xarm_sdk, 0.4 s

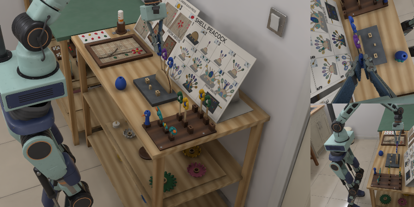R 553 69 177, 0 -35 -94, -100 1 0, 8. Base. Camera -171 -1305 1066, 37 70 -61, 89 -45 2
arm.set_servo_cartesian([552.9, 69.3, 177.0, -179.7, -20.8, -90.5])
arm.set_gripper_position(49)
base.move(0.0, 0.0, 0.0)

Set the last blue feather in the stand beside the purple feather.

arm.set_servo_cartesian([552.9, 69.3, 177.0, -179.8, -20.8, -90.5])
arm.set_gripper_position(124)
base.move(-0.1, 0.0, 0.0)
